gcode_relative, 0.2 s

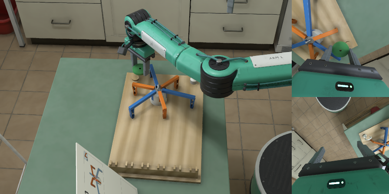R 497 19 1118, 0 0 -100, 0 100 0, 110. L 749 298 935, 1 0 -100, 92 -39 1, 54. Camera 193 1358 2032, 31 -62 -72, -91 -42 -3

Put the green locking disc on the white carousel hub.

T1 G91 G1 X-0.3 Y0.3 Z0.1
T2 G91 G1 X-40.8 Y20.3 Z14.2 A0.0 B0.0 C0.0 S44.0
